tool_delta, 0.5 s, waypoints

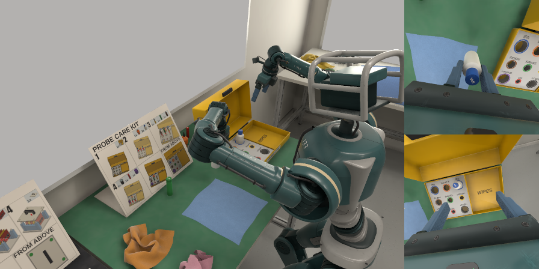R 265 676 1340, -21 96 17, 57 -2 82, 98. L 60 802 1047, 0 100 0, 59 0 80, 35. Base. Camera 1753, 0 56 83, 100 0 0

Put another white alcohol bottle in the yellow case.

R500500500501501500500 L550650515499499500496
